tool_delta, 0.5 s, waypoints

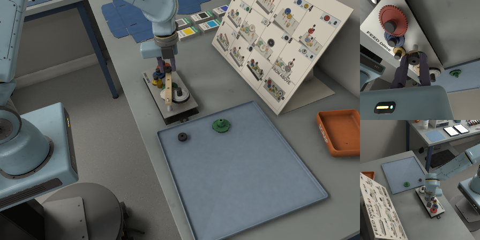R -88 506 694, 1 100 0, 100 -1 3, 24. Base. Camera 589, -9 73 68, 99 12 0

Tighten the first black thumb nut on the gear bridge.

R489497501500500592492 B500500500
